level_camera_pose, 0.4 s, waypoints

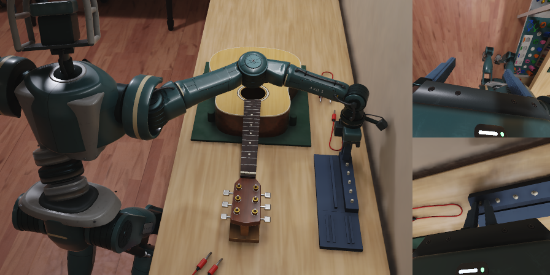R 397 1076 1183, 0 100 -1, -10 -1 -99, 15. L -590 775 1560, 0 100 0, 96 0 -28, 110. Base. Camera 1119, -2 65 76, 100 2 0
R599769546500600499490499401015 L352694640500600500596500472110 B500500500

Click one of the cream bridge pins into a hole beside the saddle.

R599769546500600499490499401000
